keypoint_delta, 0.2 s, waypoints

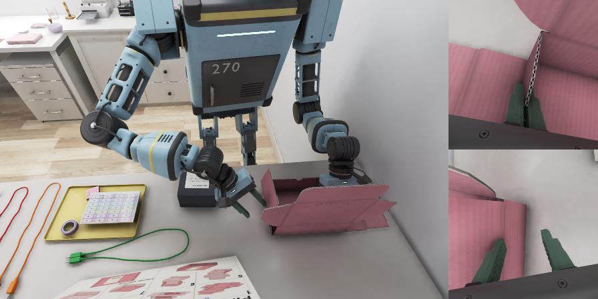R 97 621 331, 64 73 -24, -77 57 -30, 52. L 371 669 346, 5 82 -56, -100 0 -9, 3. Base. Camera 693, 1 74 67, 100 -1 0

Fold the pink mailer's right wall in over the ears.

R524495512504494489498494478 L498507501506498498497498498
